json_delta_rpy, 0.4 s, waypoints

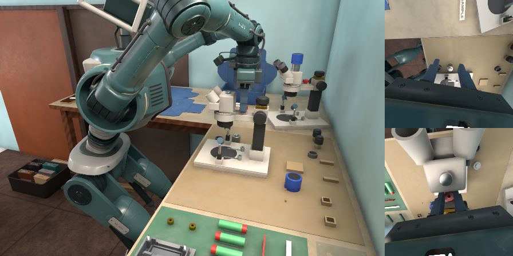R 401 -67 194, -1 1 -100, 9 100 1, 21. L 417 165 191, 0 0 -100, 88 -47 0, 46. Base. Camera 325 -852 472, -9 91 -41, 100 10 -1

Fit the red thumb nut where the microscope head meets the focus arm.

{"right": {"position": {"x": 1.6, "y": 0.6, "z": -1.0}, "rotation": {"roll": -1.1, "pitch": 0.1, "yaw": -46.2}, "grip": 0.00}, "left": {"position": {"x": 0.3, "y": -0.2, "z": 0.2}}, "base": {"forward": 0.2, "left": 0.0, "turn_left": 0.0}}
